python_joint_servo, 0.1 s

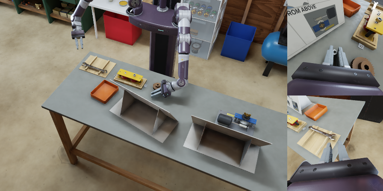R joints 55 44 42 61 -111 -61 -142, 466 -454 112, 67 46 -58, 57 -82 1, 23. L joints 22 73 34 30 -113 -64 -132, 605 204 23, 34 -76 -56, -91 -41 -1, 16. Torso joints 786. Base. Camera 1766 626 1452, -60 -26 -76, -40 92 1
right.servo_j([0.964, 0.761, 0.737, 1.064, -1.944, -1.060, -2.473])
right.gripper.move(0.023)
left.servo_j([0.376, 1.281, 0.590, 0.529, -1.965, -1.117, -2.302])
left.gripper.move(0.016)
torso.move(0.786)
base.move(0.000, 0.000, 0.000)

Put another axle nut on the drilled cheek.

right.servo_j([0.965, 0.761, 0.737, 1.064, -1.944, -1.061, -2.474])
left.servo_j([0.373, 1.148, 0.653, 0.601, -1.959, -1.111, -2.303])
left.gripper.move(0.000)
